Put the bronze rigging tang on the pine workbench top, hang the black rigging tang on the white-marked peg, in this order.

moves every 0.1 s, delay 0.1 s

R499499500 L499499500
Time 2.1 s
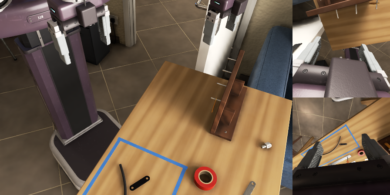C549 R465594365500600499576500566094e425485387 L553614406500600500425500434094e515503432

B500496505
B501486519
B502473537
R495500498 B503462553
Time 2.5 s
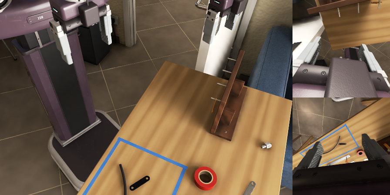C549 R466594364500600499573501568094e424485385 L552614409499600500427499432094e514503432

B504454563
B505452565
B504455561
B503463552
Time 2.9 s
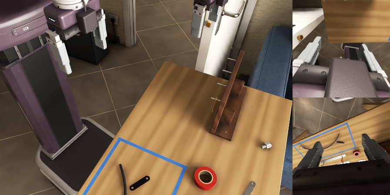C549 R465594358500600500560500580094e422485373 L542613417500600500440500420094e502503434

B502474536
B501488517
hold
hold
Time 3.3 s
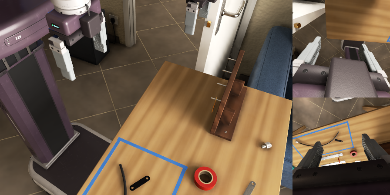C549 R467595355500600500553500585094e422485365 L538614420500600500448500415094e495503434

hold
hold
hold
hold
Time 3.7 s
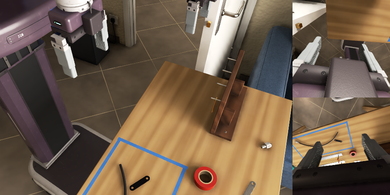C549 R467594356500600499553501585094e422485365 L539614421499600500447499415094e495503435

hold
hold
R502502502500505500461
R505506503500512500500
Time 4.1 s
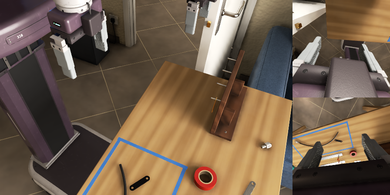C549 R467595356500600499553500585090e422485365 L538614421499600500447500415094e495503435

R510512505500521500500
R515517507500530500500
R520521509500538500500
R523525511500544499500
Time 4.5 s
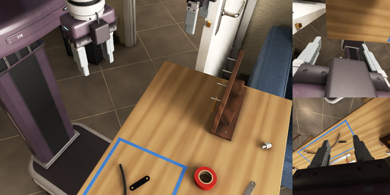C549 R473600358499600500579501561055e428489365 L538614421500600500447500415094e495503435

R525526511500546498500
R525527511500546497500
R526526511501541493500
R527526511502535487500
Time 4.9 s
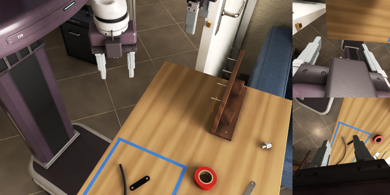C549 R484612363501600499600499501055e441497366 L539614421500600500447500415094e495503435

R528524510503526480500
R529522510503518474500
R529521510503512470500e507522505 Le502501500
R529520510503508468500e508529506 Le502500500
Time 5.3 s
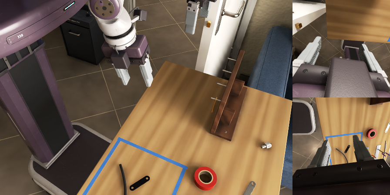C549 R496622367529596499590472467055e447504368 L539614421500600500447500415094e495503435

R529519510504506467500
R528518510506506466500
R529518510508509466500
R528517509510513468500
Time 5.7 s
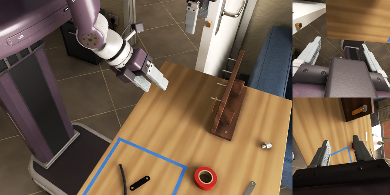C549 R509631371568573500565439455055e453519371 L538614421500600500447500415094e495503435

R527518509514517469500
R526519508518521469500
R525520507523525470500
R524520507527526471500
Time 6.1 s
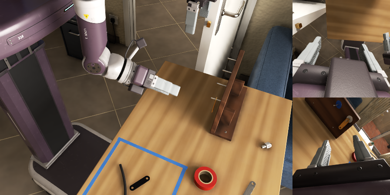C549 R521639375591539490521433429055e460544379 L539614421500600500447500415094e495503434

R522519507530525471500
R519518506531523472500
R515516505528519475500
R512513504524515478500
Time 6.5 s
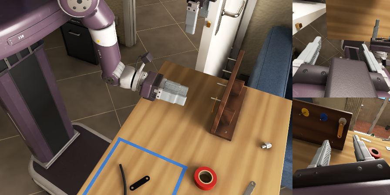C549 R532647377594511468473471408055e460572390 L539614421500600500447500415094e495503434

R508509503518510484500
R505506502512507490500
R502502501506503495500e500510504 Le502501500
hold
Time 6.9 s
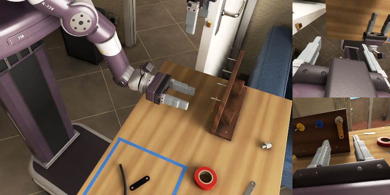C549 R535651379590500457457499410055e456588394 L539614421500600500447500415094e495503434

hold
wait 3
R498498500
hold
hold
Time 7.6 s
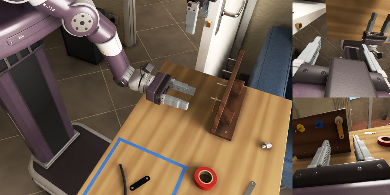C549 R535651379590500457457500410055e457588395 L539614421499600500447500415094e495502434

hold
R504500497500500500477
R510500494
R517501491
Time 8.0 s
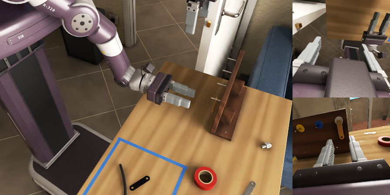C549 R537651378590500457457500410032e457589394 L539614421499600500447500415094e495502434

R522501490501499500500
R522501490
R519500491
R510500494500499500500
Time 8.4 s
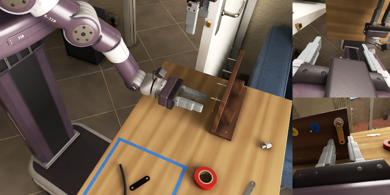C549 R546652374590500457457500410032e458593390 L539614421499600500447500415094e495502434

R503499498
hold
hold
hold
R498498500
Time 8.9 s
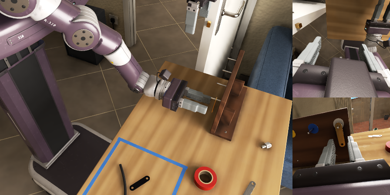C549 R548652373591500458458500409032e458595388 L539614421499600500447500415094e495502434

hold
R499498500e503498501 L498498500e496504501
Re506497501 Le493507502
Re507497502 Le491510503
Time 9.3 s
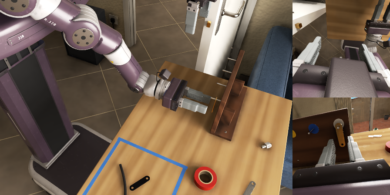C549 R548652373591500458458500409032e459594388 L539614421500600500447500415094e495503435

Re506497502 Le492510502
Re505499501 Le493510502
R499499499 L499499499
Re502501501 L499500499e498505501
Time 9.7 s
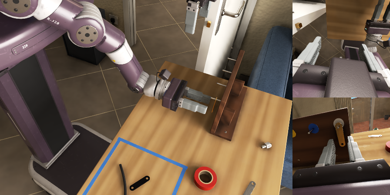C549 R548652373591500458458500409032e461593389 L538614421499600500447500415094e491506436

hold
hold
hold
hold
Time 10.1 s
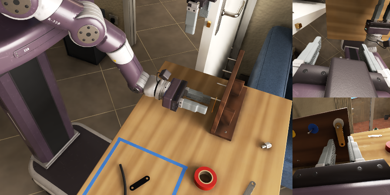C549 R548652373591500458458500409032e462592389 L539614421500600500447500415094e490508436

R499499500
R500499499
R501499498
R502499498
R505499497
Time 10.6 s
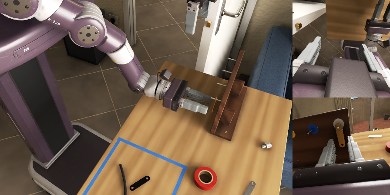C549 R548652373591500458458500409032e462593389 L539614421499600500447500415094e490508436

R507499496500500499500
R506499496
R504499497
R502498499
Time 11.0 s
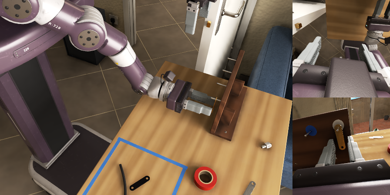C549 R551652371591500458458500409032e462595388 L539614421499600500447500415094e490508436

R500499500
hold
hold
R499499499500500500468
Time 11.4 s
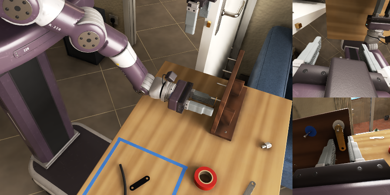C549 R552652371591500458458500409032e462595387 L539614421499600500447500415094e490508436

hold
hold
R498499500
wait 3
R498499500
R496498501
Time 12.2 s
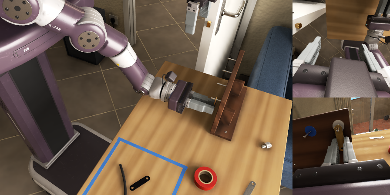C549 R552652371591500458458500409015e462595387 L539614421499600500447500415094e490508436

R493498502
R491498503
R488498505499500500500
R485498506499500501500
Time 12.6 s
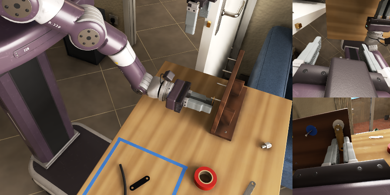C549 R550652372591500458458500409015e462594388 L539614421499600500447500415094e490508436

R482498506496498503500
R481498506491495507500
R481499505485491513500
R481499504480488518500
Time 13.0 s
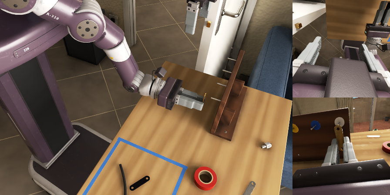C549 R543652375592502461462492408015e461589390 L539614421499600500447499415094e490508436

R481500502475484522500
R482501501473481524500
R483503500473478525500
R483504499474476526500
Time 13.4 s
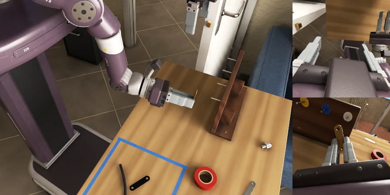C549 R536652376595520478489454412015e463575386 L539614421499600500447499415094e490508436

R483506497477476526500
R483507496481477526500
R484508495487481528500
R485509493492487529500
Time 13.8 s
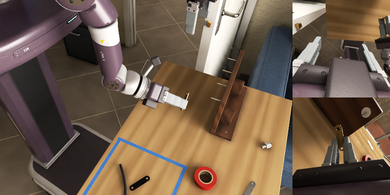C549 R529655376587550497536433435015e464559377 L539614421499600500447499415094e490508436

R487511492495493530500
R488511491497497530500
R489512490498499530500
R491512490499500530500
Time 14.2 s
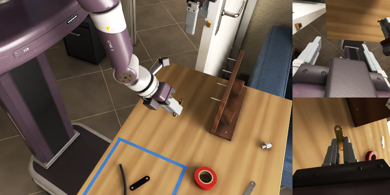C549 R524660373560580501568450447015e464549372 L539614421499600500447500415094e490508436

R492512489500500530500
R493512489500500528500
R495514490500501524500
R496516492500501519500
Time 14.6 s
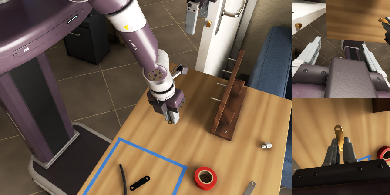C549 R521666368522598500583482447015e468553369 L539614421500600500447500415094e490508436

R496517495500500513500
R496517497500500507500
R497514499 L498498500
R499511500
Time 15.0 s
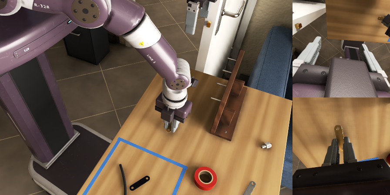C549 R520673366501600500585499447015e471565368 L539614421500600500447500415094e490508436

R499507500
R499504500
hold
hold
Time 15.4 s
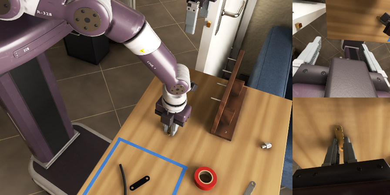C549 R520677366501600500584499447015e471569368 L538614421499600500447500415094e490507436

hold
R499499499500500501510
hold
hold
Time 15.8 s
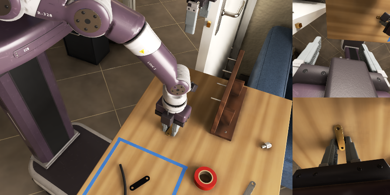C549 R520677365500600500584500446025e471570368 L538614421499600500447500415094e490508436

hold
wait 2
R498495500
R498490500
R498482499
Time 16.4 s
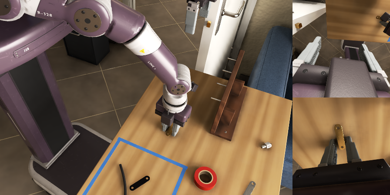C549 R520676365500600500584500446025e471569368 L539614421499600500447500415094e490508436

R497476497500501500530
R494470490500502500500
R489467483500504500500
R484466474500506500500
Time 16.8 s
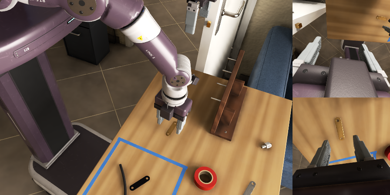C549 R518666363500600500583500445055e471560367 L539614421499600500447499415094e490508436

R479469467500508500500
R475475459500510501500
R472482454500512501500
R470492452500513501500e490483468 Le501502500
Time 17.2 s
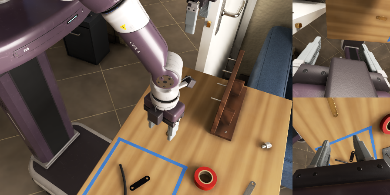C549 R510654349501600500576500435055e466545359 L538614421499600500447499415094e490508436

R470500452500514501500
R472510455500513501500
R475516459500511500500
R479519468499509500500
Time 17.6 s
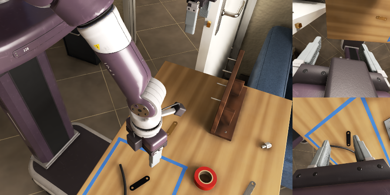C549 R498656330500600501563501422055e462541346 L538614421499600500447499415094e490508436

R484518476499507500500
R491513486499504500500
R495509494499502500500
R498504498
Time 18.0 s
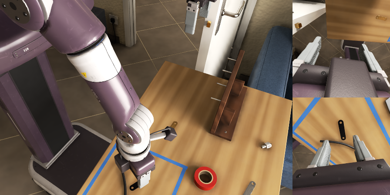C549 R493662321501600501556500417055e460546338 L538614421500600500447500415094e490508436

hold
R499499500500500500500
hold
R499501500500500500470
R499506499
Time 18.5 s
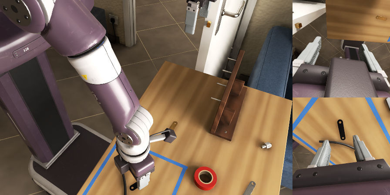C549 R493663321500600500555500417055e460547338 L538614421499600500447500415094e490508436

R499513499
R500520499
R500525499
R499524499
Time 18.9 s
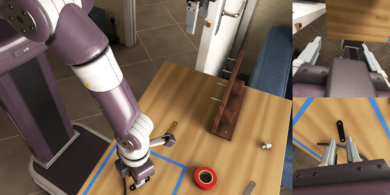C549 R493668321500600500556500417025e461551337 L538614421500600500447500415094e490508436

R499519500
R499512500
R499506500
R499502500
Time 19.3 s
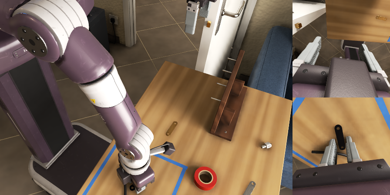C549 R493677321500600500556500417025e462559336 L538614421500600500447500415094e490508436

hold
hold
hold
hold
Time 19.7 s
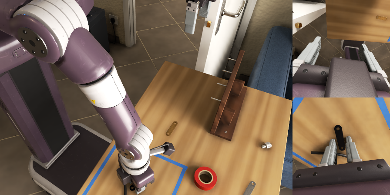C549 R493677320500600500556500417025e462560336 L538614421499600500447500415094e490508436

R499502500501500500475
hold
R498502501
hold
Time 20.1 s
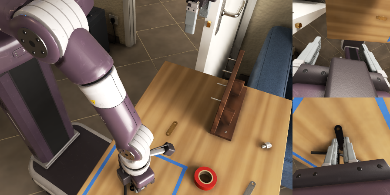C549 R493677320500600500555500417015e462560336 L538614421499600500447500415094e490508436

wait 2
R499499501
R499494501500500500500
R500486502500500499500
R501477503499500497500
R505472507497498493500
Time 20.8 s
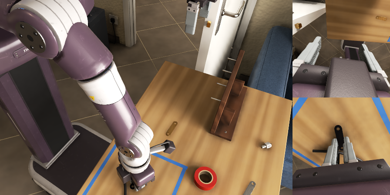C549 R494674321501600500555499417015e462557337 L539614421499600500447500415094e490508436

R511469512495497489500
R517471518493496484500
R520474522492496480500e492478523 Le501500499
R521477524492495478500e484488527 Le501499499
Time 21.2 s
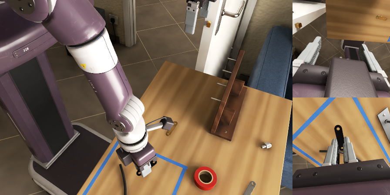C549 R499662327520598492558482420015e460544342 L538614421499600500447500415094e490508436

R523479526492495476500e484494526 Le501499499
R525480530493494473500
R525480531494494471500
R526482533495495470500
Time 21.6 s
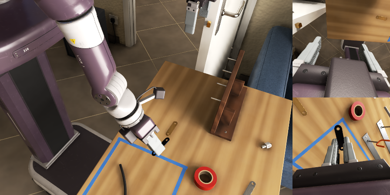C549 R509653338554583484551453428015e455541352 L538614421499600500447500415094e490507436

R527485534498499470500
R528489536502504469500
R528492536508510469500
R526497537514515469500
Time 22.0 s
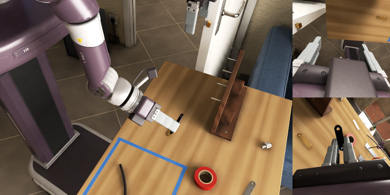C549 R521648352583553482526435428015e456548363 L538614421499600500447500415094e490507436

R526501538520519468500
R524505537525519469500
R522508534527518470500
R520509529527515472500
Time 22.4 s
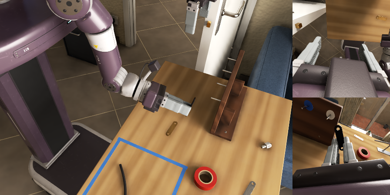C549 R533648367593522469480458411015e459568380 L539614421500600500447500415094e490507436

R519509523524512476500
R517507514518508483500
R514506507512504490500
R511503502507501495500
